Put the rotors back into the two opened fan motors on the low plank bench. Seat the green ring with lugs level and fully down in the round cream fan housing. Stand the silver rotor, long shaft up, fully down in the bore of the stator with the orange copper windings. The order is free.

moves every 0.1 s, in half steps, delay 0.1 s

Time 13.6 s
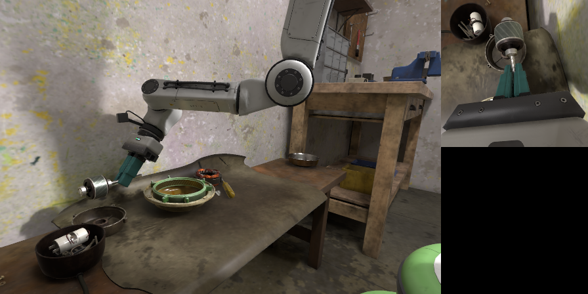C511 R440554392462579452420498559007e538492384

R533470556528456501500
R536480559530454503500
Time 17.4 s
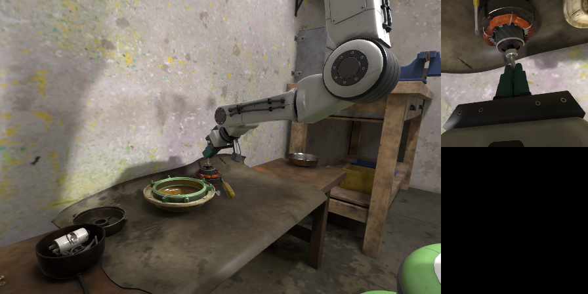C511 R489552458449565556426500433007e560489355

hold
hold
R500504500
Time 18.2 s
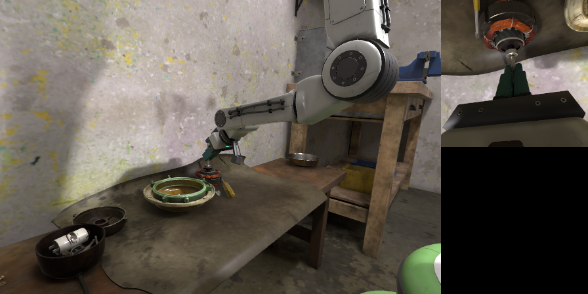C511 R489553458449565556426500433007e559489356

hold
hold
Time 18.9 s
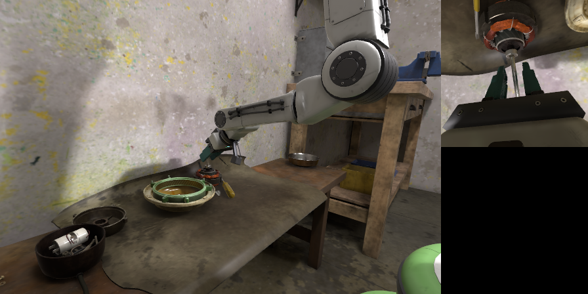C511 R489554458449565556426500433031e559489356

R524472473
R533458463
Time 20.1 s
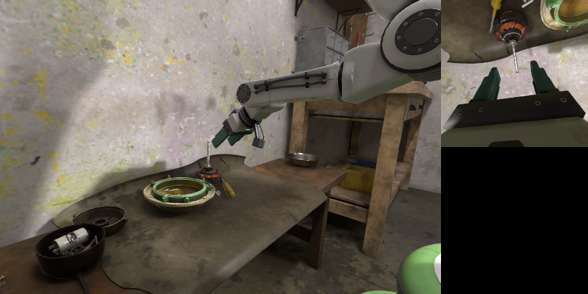C511 R503537443449565556426500433059e573479339

hold
hold
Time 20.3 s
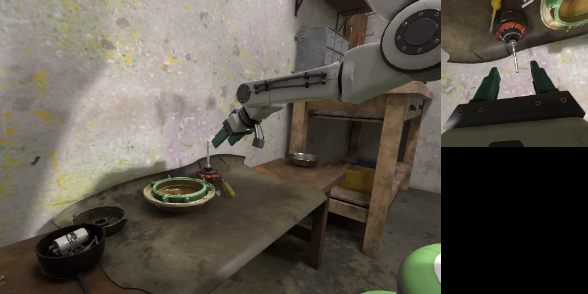C511 R502537443449565556426500433059e573479339

hold
hold
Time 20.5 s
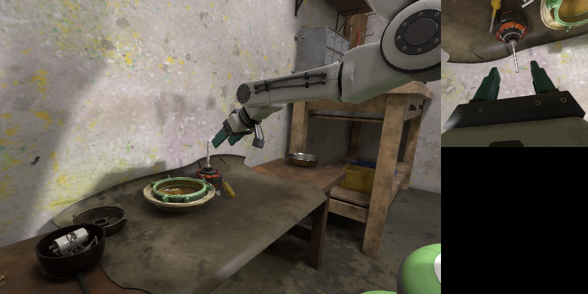C511 R502537443449565556426500433059e573479339

hold
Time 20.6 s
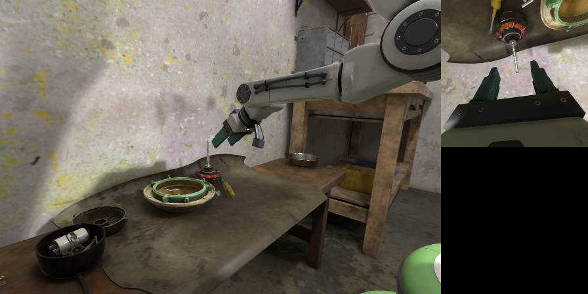C511 R502537443449565556426500433059e573480339

hold
hold
hold
R500500500
done
